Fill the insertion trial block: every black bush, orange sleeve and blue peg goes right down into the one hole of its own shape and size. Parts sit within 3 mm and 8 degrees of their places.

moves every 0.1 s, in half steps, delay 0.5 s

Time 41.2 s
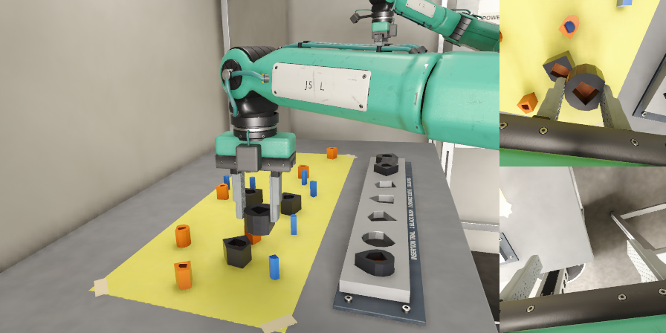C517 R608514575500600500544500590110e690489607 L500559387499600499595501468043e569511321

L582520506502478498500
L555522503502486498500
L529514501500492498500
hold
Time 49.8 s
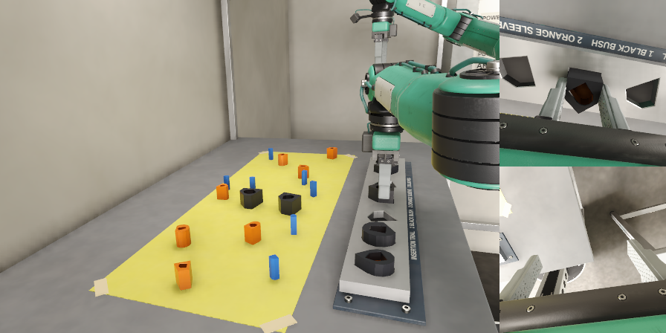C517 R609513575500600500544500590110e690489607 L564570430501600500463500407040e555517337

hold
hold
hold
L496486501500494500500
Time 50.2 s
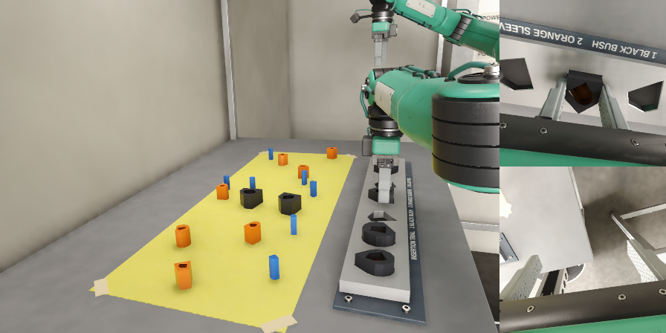C517 R609513575500600500544500590110e690489607 L564572430501600500463500407040e555517337

L485464505500484500500
L463456510500462500500
L436464515500436500500e487482518
L416478519500418500515
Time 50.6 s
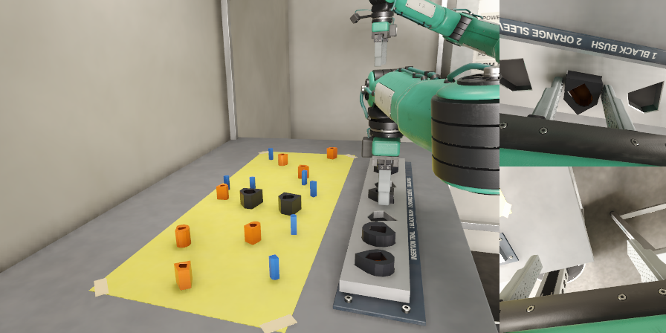C517 R608514575500600500544500590110e690489607 L564572430501600500463500407050e555517337

L406486522500408500500
L406494522500408500500
L404498523498406502500
L406498522498406502500
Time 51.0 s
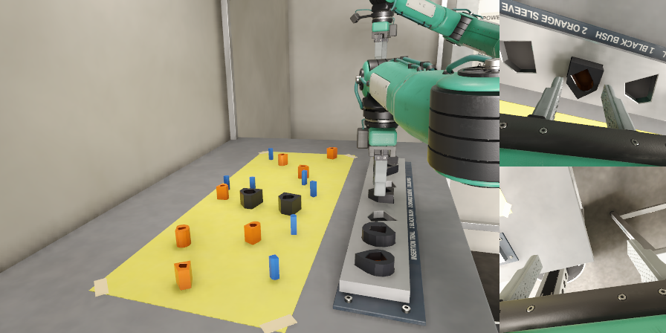C517 R609513575500600500544500590110e690489607 L560567431501600500477500403050e554516338

L406498522500408502500e478496538
L406500520500408502500
L406502520500408502500
L410504522500410502500
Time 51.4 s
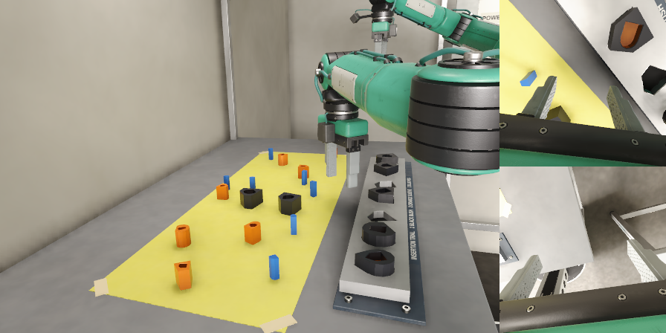C517 R608513575500600500544500590110e690489607 L541564436501600500539499408065e551514343

L412506521500412502500
L426510517500426502500
L445518511498446502500e488504535
L468516505498468502500e492502524
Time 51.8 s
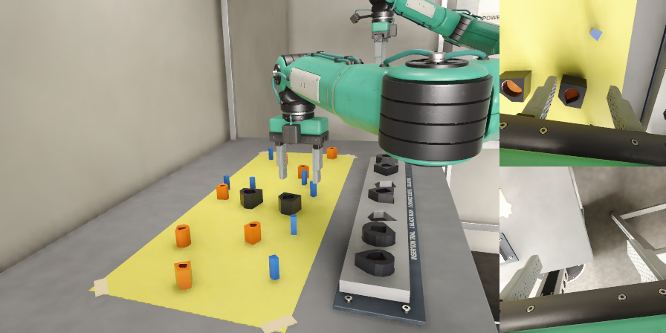C517 R608513575500600500544500590110e690489607 L521564441501600499589499455065e546514351

L488508502500486502500e494502515
hold
L502498498
hold
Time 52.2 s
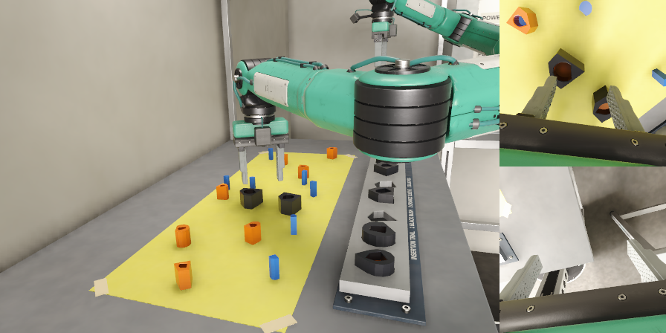C517 R608513575500600500544500590110e690489607 L504565445501600500599499510065e542516361

hold
L500512500
L500524500
L502528500
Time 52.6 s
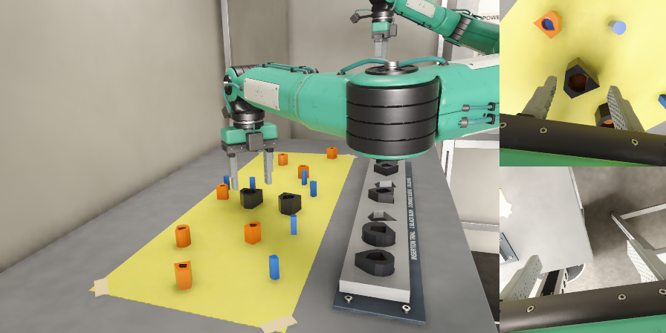C517 R609513575500600500544500590110e691489607 L498568447500600499595500530065e541516364

L502522498
L502514498
L502506498500500500460
L502502500500500500460
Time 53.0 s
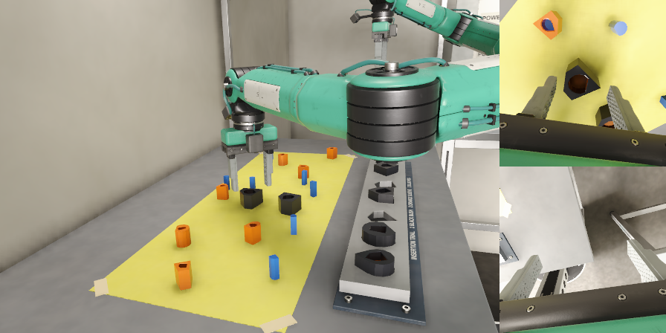C517 R609513575500600500544500590110e691489607 L498569447500600499595501530065e541516364

L502500500500500500460
L502498500500500500490
L502494498500500500490
L506468497500500500490
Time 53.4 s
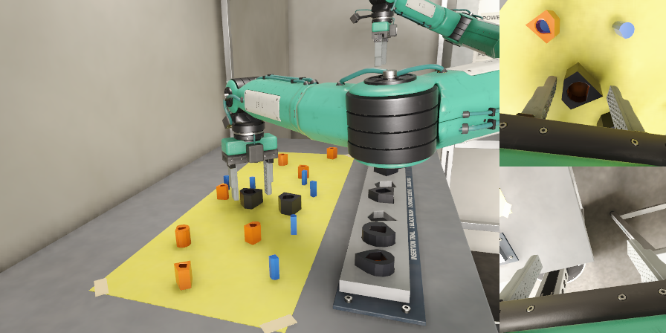C517 R608513575500600500544500590110e691489607 L498574447500600499595500530063e541519364

L513442492500504500500
L540436475500520500500
L571452455500536500500e522480441
L595472439500546500500e533484423
L608490433500552498500e542492416
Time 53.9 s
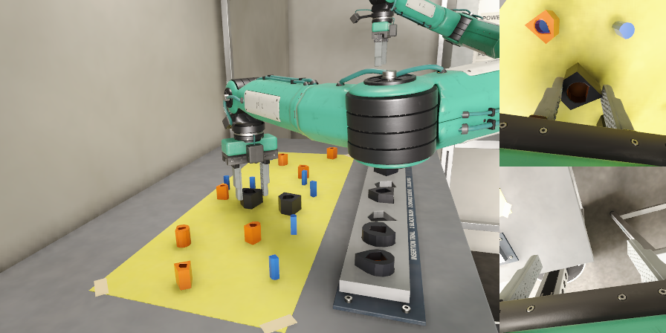C517 R608514575500600500544500590110e691489607 L498574447500600499595500530047e541519364

L612502430500556498500e549502417
L610502432500556498500e553498418
L612504430500556498500e559496419
L612502430500554498500e564494422
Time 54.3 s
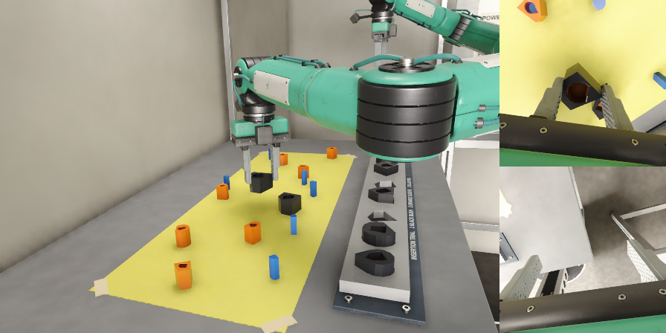C517 R608514575500600500544500590110e691489607 L503564443500600499598501521047e544514356

L608506433500552498500
L601510438500550498500
L577516452500540498500
L551520469500526498500
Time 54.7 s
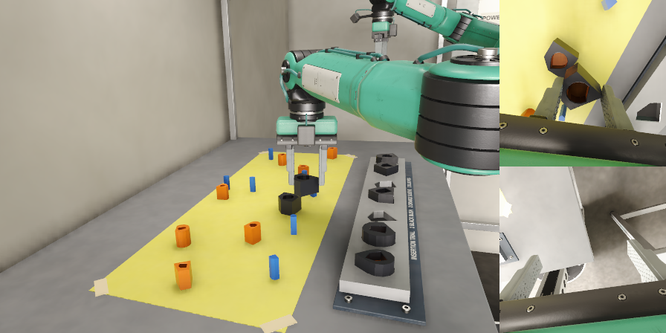C517 R608513575500600500544500590110e691489607 L528562427499600499597501478047e554513338

L526514485
L509504494500504500500
hold
hold
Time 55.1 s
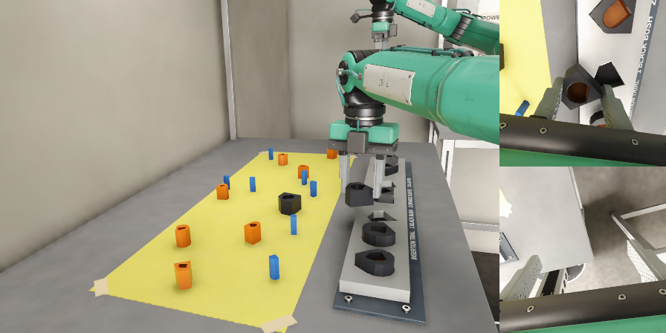C517 R609513575500600500544500590110e691489607 L550563413499600500582500443047e568512322

L504504499
L504508501
L502512502
L500516500
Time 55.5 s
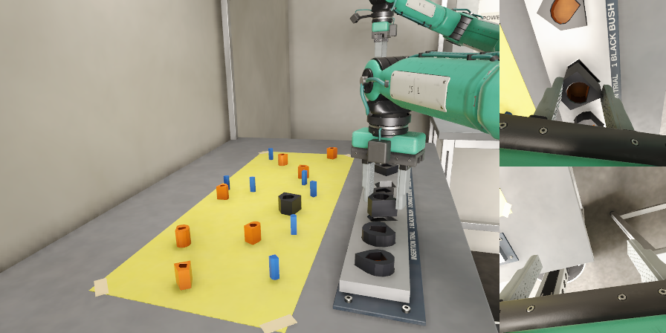C517 R608513575500600500544500590110e690489607 L557566409500600500574500433047e574512317

L502520498
L502520498
L502512500
hold
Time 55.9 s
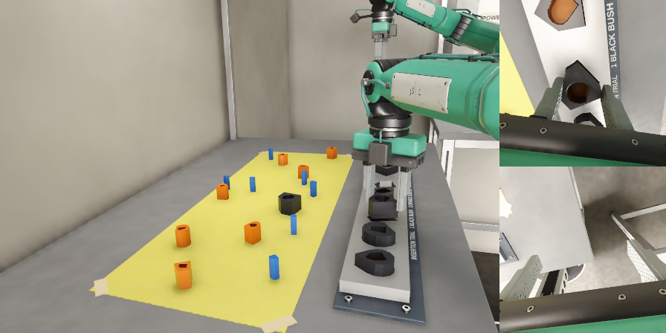C517 R608513575500600500544500590110e690489607 L557567409500600500574500433047e574512317

hold
L502502500500502498510
hold
L502502500500500500500
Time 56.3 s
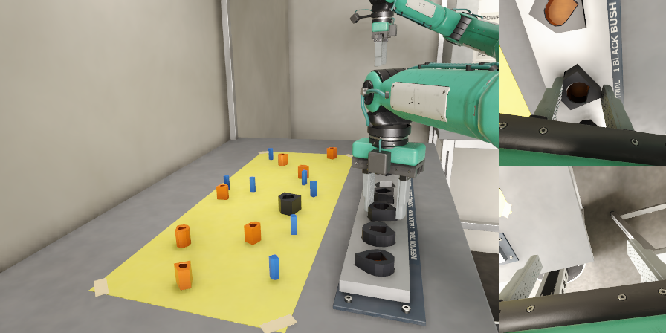C517 R608513575500600500544500590110e690489607 L557571409500600500574500433047e574513317

hold
L502494500
L500476500
L495456505
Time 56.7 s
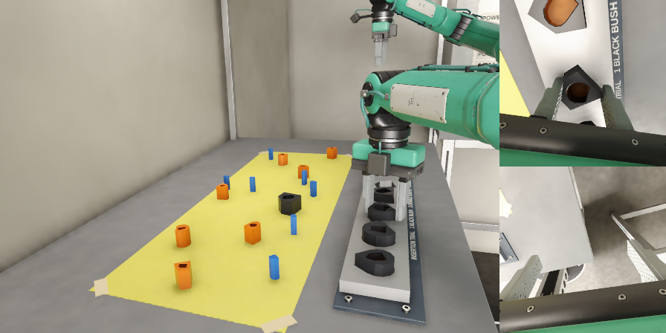C517 R609513575500600500544500590110e690489607 L557571409500600500574500433050e573513318

L471456519500498500500
L445468536500494500500
L422484552500494500500e437500558
L411494560500494500500
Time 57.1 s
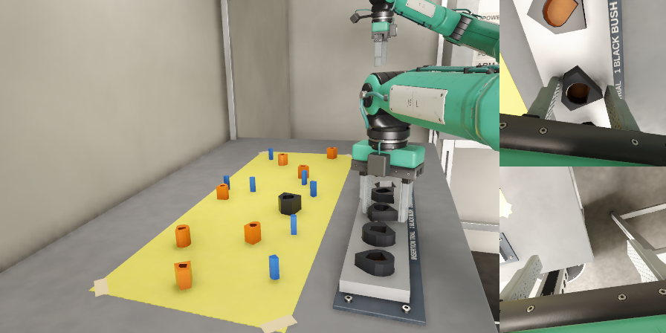C517 R608513575500600500544500590110e690489607 L557572409500600499574499433057e573513318

L405498563500492500500
L407502561500492502500
L411504558500492502500
L420508552500492502500
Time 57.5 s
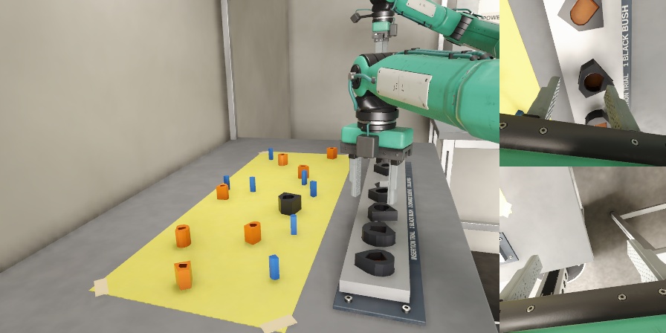C517 R609513575500600500544500590110e690489607 L551564413500600500575499434057e568513322

L440516539
L462520525500498502500
L484514511500498502500
hold
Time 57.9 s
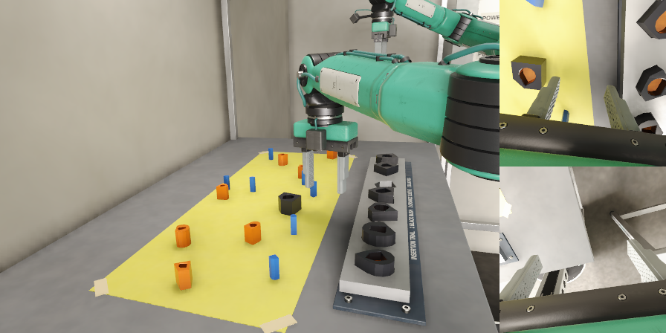C517 R608513575500600500544500590110e690489607 L531564426501600499579499438057e555514337

hold
hold
L500512498
L500524498
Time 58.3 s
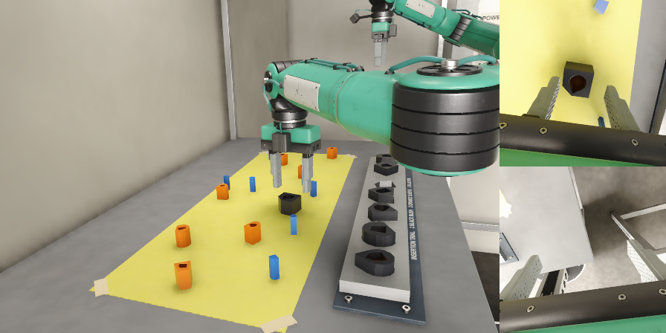C517 R608514575500600500544500590110e690489607 L518567435501600499581499441057e548516347

L502528498e500502500
L502522500e500502500
L502514500
L502508500500500500460
